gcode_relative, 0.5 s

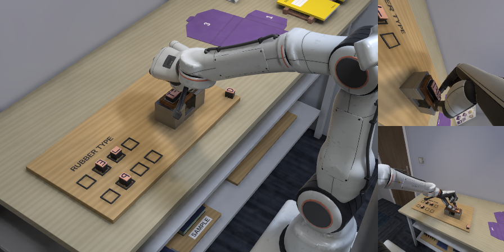R 573 -188 111, 1 -64 -77, 100 -3 4, 10, tips 20 45 176, 22 89 178, 9 64 89, -14 61 80, -31 59 72. Base. Camera -112 888 1106, 39 -63 -67, -83 -55 4

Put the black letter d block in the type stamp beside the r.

G91 G1 X-0.3 Y-0.1 Z3.7 A0.0 B0.0 C0.0 S31.3
M100 (thumb) 0.9 -14.2 0.1
M100 (index) 0.1 13.9 0.7
M100 (middle) 0.2 -0.9 11.7
M100 (ring) 0.4 -1.3 8.4
M100 (little) 0.0 -2.9 8.9
